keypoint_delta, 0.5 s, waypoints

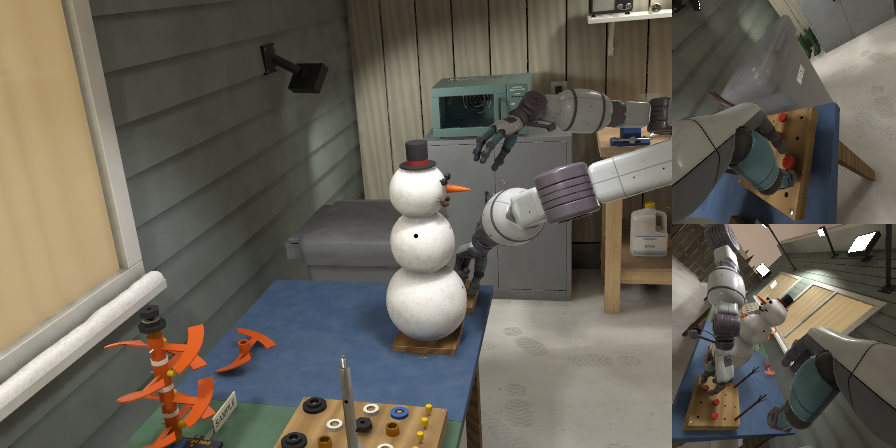R 423 559 2143, -53 83 -17, -55 -49 -67, 78, tips 21 9 153, 30 107 154, 6 107 154. L 301 884 1932, -21 98 -8, 38 1 -93, 17, tips 22 -32 154, 23 -85 155, 9 -54 93. Base. Camera 914, -3 32 95, 99 10 0

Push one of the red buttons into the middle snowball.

R500500500498497496503502502t500500500m500499500 L501508499497500506501500496t500495500i500504500m500500499 B500500500
